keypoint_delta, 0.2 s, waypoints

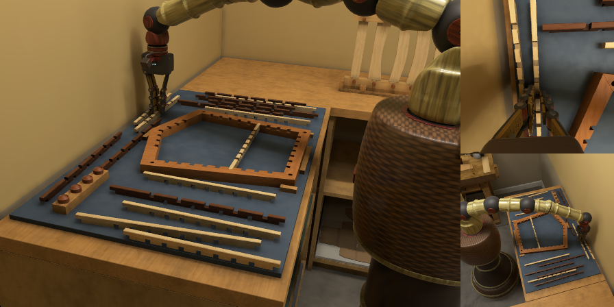R -213 497 1396, 0 100 0, 96 0 -26, 9. Base. Camera 537, 2 42 91, 100 -4 0

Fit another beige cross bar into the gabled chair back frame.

R500499500508500497490500502 B500500500
